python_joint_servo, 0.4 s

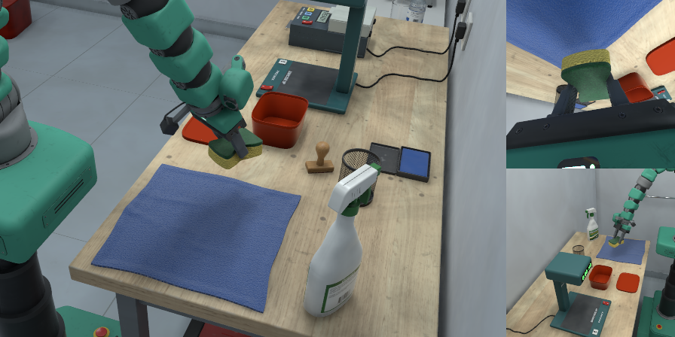R joints 81 6 8 33 24 4 -78, 183 -451 138, 36 -27 -89, 54 84 -4, 45. Torso joints 405. Camera -662 -714 747, 77 20 -60, 29 -95 6
arm.servo_j([1.407, 0.099, 0.141, 0.583, 0.419, 0.073, -1.368])
arm.gripper.move(0.045)
torso.move(0.405)

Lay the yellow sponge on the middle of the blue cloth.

arm.servo_j([1.616, 0.110, 0.192, 0.622, 0.351, 0.007, -1.396])
arm.gripper.move(0.044)
